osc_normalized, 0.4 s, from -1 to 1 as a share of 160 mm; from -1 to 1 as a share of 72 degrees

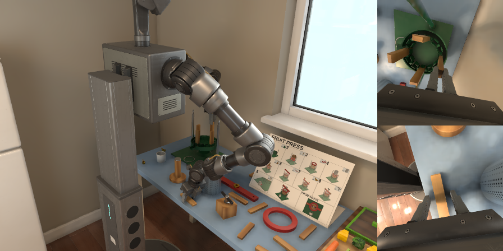R 156 -176 778, 5 37 -93, 99 -11 0, 50. L 605 99 968, 0 -1 -100, 100 -3 0, 11. Base. Camera -642 -1034 1667, 62 67 -40, 74 -68 1

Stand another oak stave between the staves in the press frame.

[0.001, 0.001, -0.005, 0.000, 0.000, 0.000, 0.79, -0.001, -0.002, -0.132, 0.000, 0.000, 0.000, 1.00, 0.000, 0.000, 0.000]
